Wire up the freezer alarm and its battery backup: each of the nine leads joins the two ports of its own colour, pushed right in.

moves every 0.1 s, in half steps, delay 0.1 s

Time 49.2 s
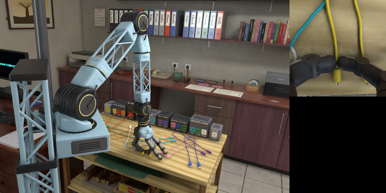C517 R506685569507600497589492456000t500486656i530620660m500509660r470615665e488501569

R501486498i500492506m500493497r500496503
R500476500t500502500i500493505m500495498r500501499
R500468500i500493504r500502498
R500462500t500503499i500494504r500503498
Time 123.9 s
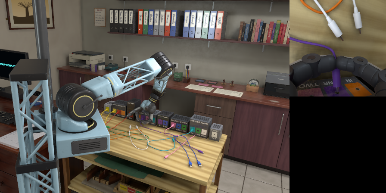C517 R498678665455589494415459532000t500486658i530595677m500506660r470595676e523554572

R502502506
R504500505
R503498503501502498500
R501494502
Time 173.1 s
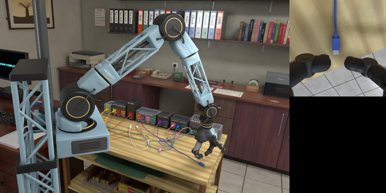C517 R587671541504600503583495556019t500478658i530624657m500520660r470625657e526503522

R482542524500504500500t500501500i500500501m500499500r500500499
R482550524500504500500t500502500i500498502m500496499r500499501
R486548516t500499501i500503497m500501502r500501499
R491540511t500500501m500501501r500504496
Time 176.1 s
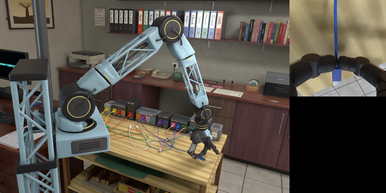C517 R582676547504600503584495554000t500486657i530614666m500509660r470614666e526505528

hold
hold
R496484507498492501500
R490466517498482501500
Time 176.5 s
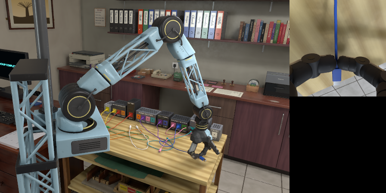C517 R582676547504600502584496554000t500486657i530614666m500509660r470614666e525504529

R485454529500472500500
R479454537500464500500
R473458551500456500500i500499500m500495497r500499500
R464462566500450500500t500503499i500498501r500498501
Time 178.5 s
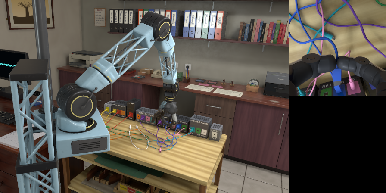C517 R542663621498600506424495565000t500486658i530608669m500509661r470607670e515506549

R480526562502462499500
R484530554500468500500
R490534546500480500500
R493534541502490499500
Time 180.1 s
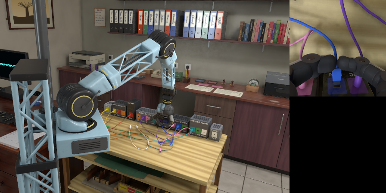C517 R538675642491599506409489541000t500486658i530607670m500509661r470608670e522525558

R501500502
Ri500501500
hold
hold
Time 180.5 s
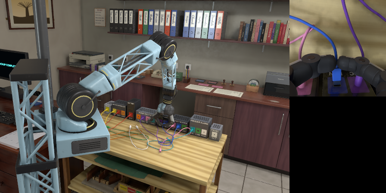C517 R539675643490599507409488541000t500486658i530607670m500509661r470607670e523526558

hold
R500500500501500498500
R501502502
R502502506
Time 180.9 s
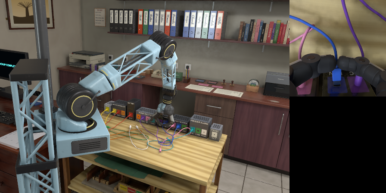C517 R539675644491599507409489541000t500486658i530607670m500509661r470607670e523526558

R504504507499498498500
R505502509498496499500
R505500509496496501500
hold
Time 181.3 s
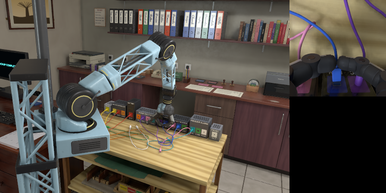C517 R539675645491599506409490539000t500486658i530607670m500509660r470607670e522527559

Rt500503499i500499500r500498501
Ri500498501m500494497r500497502
Ri500498501
R502498506i500500499r500501500
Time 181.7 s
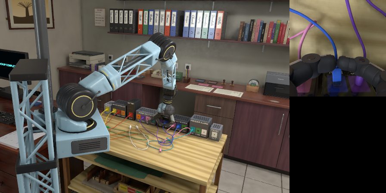C517 R539676645491599505408490539000t500486658i530606671m500509660r470604671e522528560

R501500510500498500500i500505497r500506497
R502500514498498501500i500508495r500508495
R500500515499498502500i500508495r500508495
R500496516499498502500i500506496r500506496
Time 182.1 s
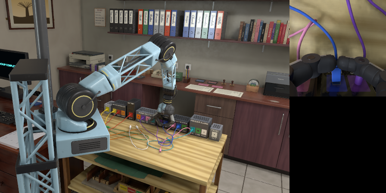C517 R539676646490599504408489538000t500486658i530612667m500508660r470612667e522529561

R502496516t500504498i500503498m500493496
R503498520500498500500
R504498522t500505497i500499500m500492495
R506498523i500499501m500491495
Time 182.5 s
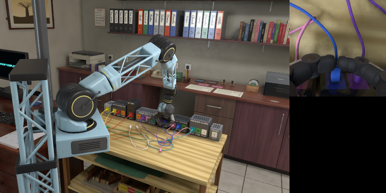C517 R540675647489599504408489537000t500486658i530615665m500508660r470615665e523530561

R508498523
R509498526t500506497i500498501m500490494r500499500
hold
Rt500507496i500497502m500488493r500498501
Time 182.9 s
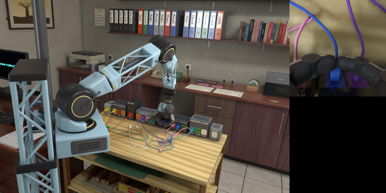C517 R539675648489599503408489538000t500486657i530612667m500508660r470614665e522531562

Rt500508496r500497502
Ri500498502m500487493r500496503
R509500525
R507500517t500505497i500502498m500492495r500502499
R502500508t500499499i500510493m500502498r500509493
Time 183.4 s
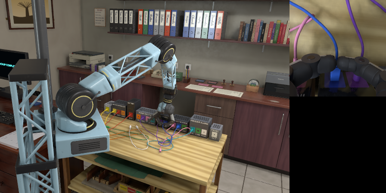C517 R539675648489599504408489538000t500486657i530610668m500508660r470611668e522531562

R501500504t500495500i500514489m500508500r500513490
R498498501t500494501m500510501r500511491
R498496501t500494501
R499496498t500496501i500505496m500504500
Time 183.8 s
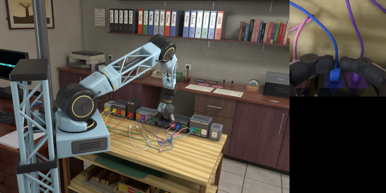C517 R539675648490599504408489537011t500482657i530621660m500516660r470623658e522530561

Rt500497501m500501500
R501498498t500500501i500503497
R500498500t500501500
hold
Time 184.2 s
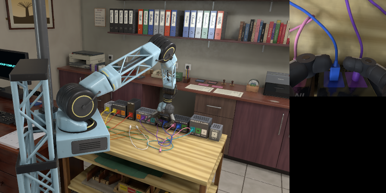C517 R539675647489599504408489537016t500479658i530625657m500518660r470624657e522530561

hold
R499492498
R498482494t500498500m500502500
R497466490
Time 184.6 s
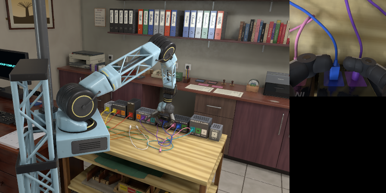C517 R539673647490599504408489537016t500480658i530625657m500518660r470624657e522528560

R494458487500504500500m500502500
R495458481500514500500
R493464475500524500500t500499500
R495472468500534500500
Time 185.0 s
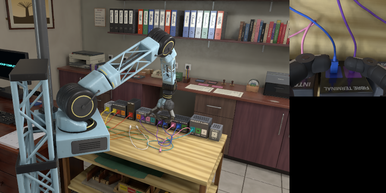C517 R538665643490599505411489545019t500478658i530625657m500520660r470624657e520520557

R495478466500540500500
R493482460500548500500
R494484456500554500500
R493486452500558500500
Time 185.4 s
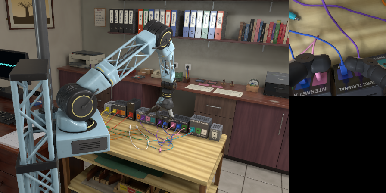C517 R537661636493599508431489572020t500477658i530625657m500520660r470624657e515510553

R495490450498558501500
R494492448498558501500
R494496448498558501500
R495496450500558500500
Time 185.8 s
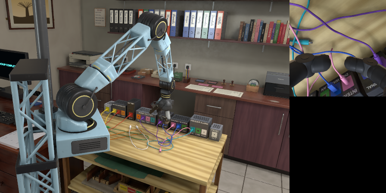C517 R536659625496599510467490594020t500477658i530625657m500520660r470624657e508501551

R495498450500558500500
R495500450500558500500
R495500450498558501500
R495500450498558501500
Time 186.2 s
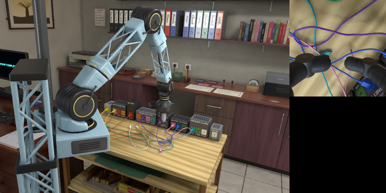C517 R535659615501599510509490599020t500477658i530625657m500520660r470624657e501495552

R495498450498558501500
R494500448498558501500
R495500452500558500500
R493502452500558500500
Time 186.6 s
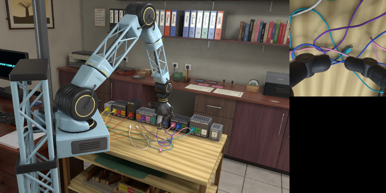C517 R534659605504600509545490589020t500477658i530625657m500520660r470624657e495491552

R495500450498558501500
R495502450498558501500
R495504450498558501500
R495508452498558501500
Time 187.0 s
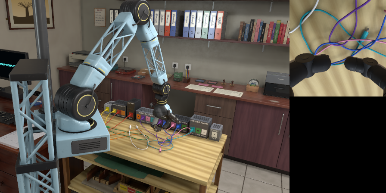C517 R533660595507600507578491562020t500477658i530625657m500520660r470624657e489488554

R495508452498558501500
R495512452498558501500
R496514454500558500500
R496520455500556500500
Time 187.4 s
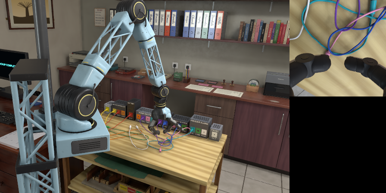C517 R532662585508600503597491524020t500477658i530625657m500520660r470624657e484488557

R497524459498554501500
R495526466498550501500
R495526474500544500500
R499526480500536500500
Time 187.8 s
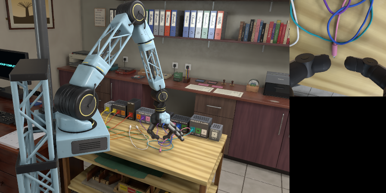C517 R531667577508600499598492483020t500477658i530625657m500520660r470624657e484491561

R502524483500526500500
R500516492500514500500
hold
hold
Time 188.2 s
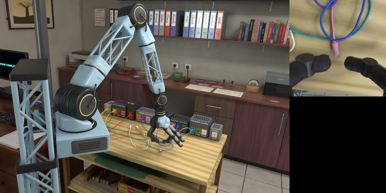C517 R531671575508600498595492471020t500477658i530625657m500520660r470624657e485493563

hold
R501514504500490500500t500501500m500499500
R502528506500480500500
R502538508498474501500
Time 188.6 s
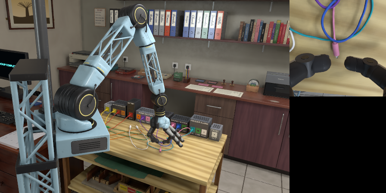C517 R531672575508600498596492475019t500478658i530625657m500520660r470624657e486494563

R500538508500474500500
R500540506500482500500
R501540504
R501532502500498500500
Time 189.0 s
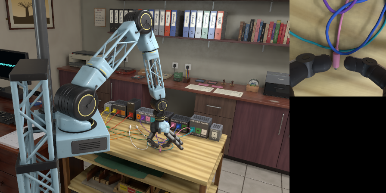C517 R531682577508600499599492490018t500478658i530625657m500519660r470624657e494502566

R500522500
R500510500
R501504504
R502500514
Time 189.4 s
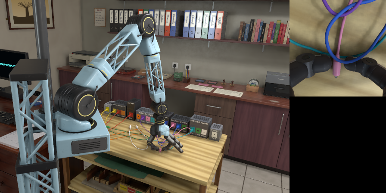C517 R531685577508600499599492490018t500478658i530625657m500519660r470624657e496504566

R501500518
R500502515
R502504506
hold
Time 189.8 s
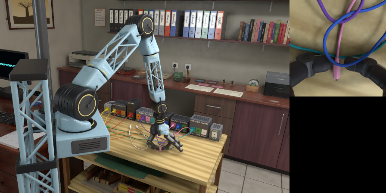C517 R531685580508600499599492490018t500479657i530625657m500519660r470624657e495505568

hold
hold
hold
Rt500503501m500496501
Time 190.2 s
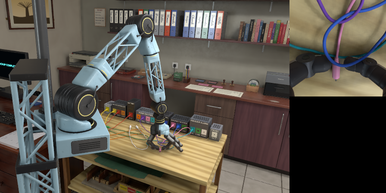C517 R531685580508600499599492490017t500479657i530625657m500519660r470624657e495505568

Rt500504501
Rm500495500
Rt500504500m500501500
Rt500504500
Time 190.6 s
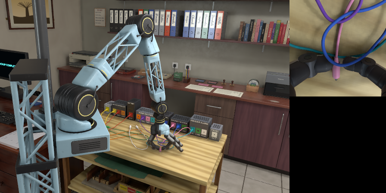C517 R531685580508600499599492490012t500482658i530625657m500517660r470624657e495504568

hold
Rt500504500
hold
Rt500503500
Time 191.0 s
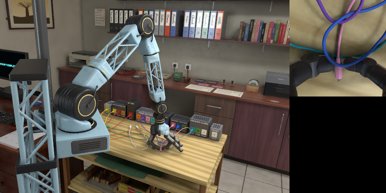C517 R531685580508600499599492490010t500485658i530625657m500519660r470624657e495505568

Rt500503500
Rt500503500
Rt500503500
Rt500503500
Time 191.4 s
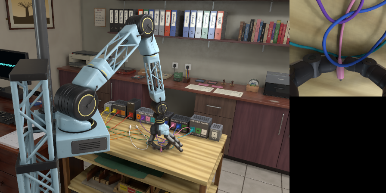C517 R531685580508600499599492490008t500488658i530625657m500519660r470624657e495505568

Rt500503500
Rt500499500m500499500
Rt500501499i500497502m500496499r500497502
Rt500501498i500493506m500495498r500493506
Ri500493506r500493506
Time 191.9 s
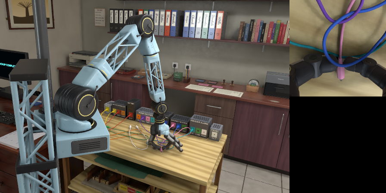C517 R531685580508600499599492490006t500489658i530623658m500518659r470623658e495505568

R501500504i500493505r500494505
R500496508i500492506r500492506
R500496515i500492506r500492506
R501496518i500493505r500492505
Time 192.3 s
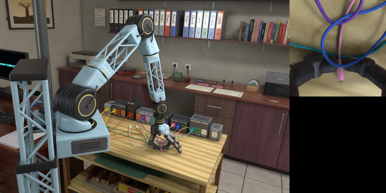C517 R531685581508600499599492490003t500489657i530614665m500515658r470614665e494505569

R501496518t500501500i500492505m500499500r500493505
R502492514t500498501i500501499m500503502r500501499
R502484506t500501501i500517487m500499502r500516488
R501474502t500503501m500497502r500517487
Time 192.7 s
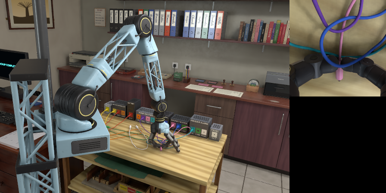C517 R532683584508600499599492490003t500489657i530609669m500515659r470609669e491504570

R500464500t500503501
R500458500t500503500m500495500
R500468500t500504500i500501499m500495500
R499486498500500500500m500495500
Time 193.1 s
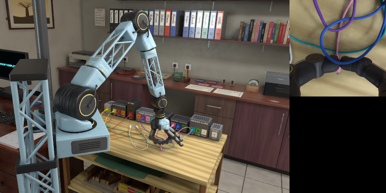C517 R532677584508600499599492490000t500491658i530624657m500512660r470624657e488500568

Rm500494499
Rm500493498
Rm500492498
hold
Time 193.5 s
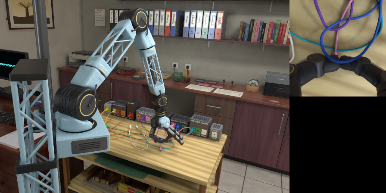C517 R532675584508600499599492490000t500492659i530624657m500511662r470625657e487498568

Rt500501498m500496497
Rt500504497i500498502m500493495r500497502
Rt500506496i500493506m500490494r500493506
Rt500507496i500493506m500489494r500493506
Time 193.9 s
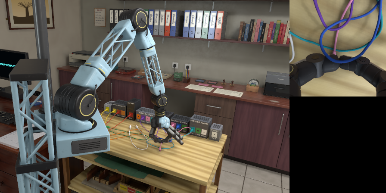C517 R532675584508600499599492490000t500491659i530624658m500510662r470623658e487498568

Ri500492506m500489494r500492506
Ri500492506r500492506
Ri500492506r500492506
Ri500492505r500492505
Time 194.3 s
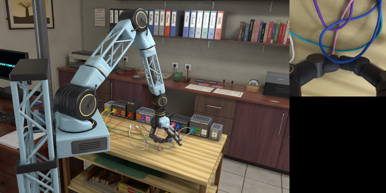C517 R532675584508600499599492490000t500492659i530614665m500510662r470613666e487498568

Ri500492505r500492505
Ri500492505r500492505
Ri500492505r500492505
Ri500492504r500492504
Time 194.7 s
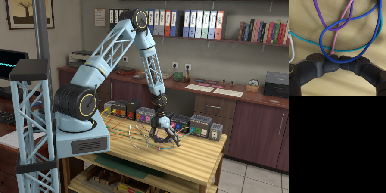C517 R532675584508600499599492490000t500492659i530605671m500510662r470605671e487498568

Rr500495502
Ri500496502r500497501
Ri500496502r500497501
Ri500497501
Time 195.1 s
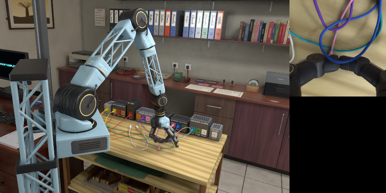C517 R532675584508600499599492490000t500492659i530597675m500510662r470597675e487498568

hold
hold
hold
hold
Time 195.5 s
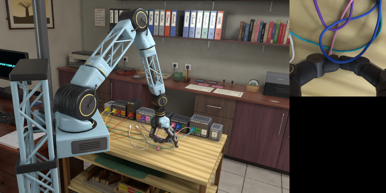C517 R532675584508600499599492490000t500492659i530594676m500510662r470595676e487498568

hold
hold
hold
hold
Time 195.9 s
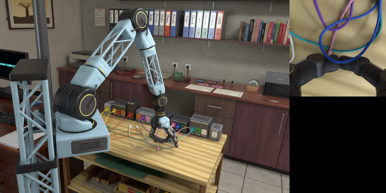C517 R532675584508600499599492490000t500492659i530594676m500510662r470595676e487498568

R498492486
R497486474t500502497i500507497m500494495r500506497
R497482466t500493499i500520489m500503497r500517491
R498484463t500486501i500522487m500510499r500522487
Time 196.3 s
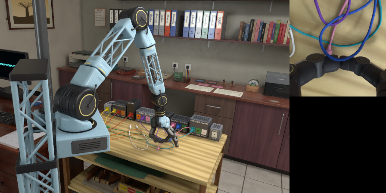C517 R531673580508600499599491490000t500490658i530602673m500510660r470601673e487496564

R498486469t500486502i500522485m500510500r500519487
R497488474t500491500i500514489r500515488
hold
R501498496t500498499
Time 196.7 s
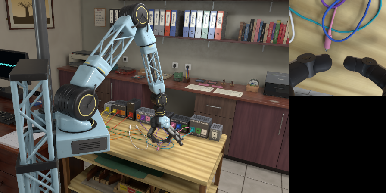C517 R531671575509600499599491490018t500478658i530622659m500520660r470623658e488493560

R500500500500500500500i500504497
hold
R498500501t500501500i500503497m500499500
R494512508500506500500t500501500
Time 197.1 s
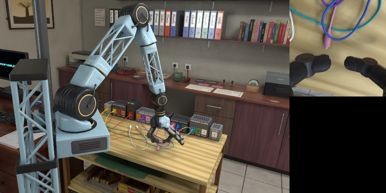C517 R531671575509600499599491490019t500478658i530625657m500520660r470624657e488493560

R489528513500514500500
R486540518500518500500
R486544516500518500500
R489542513500512500500
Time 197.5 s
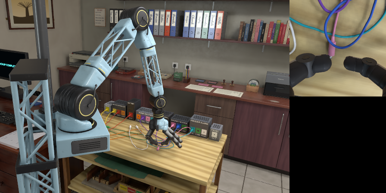C517 R528678578508600498597491479018t500478658i530625657m500519660r470624657e488498567

R492538508
R497530503
R500520500
R501510502
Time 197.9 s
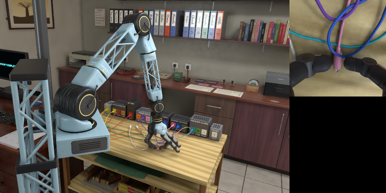C517 R527684579508600498597491477018t500478658i530625657m500519660r470624657e491504570

R502504508
R504500515m500501500
R505500519
R504500522
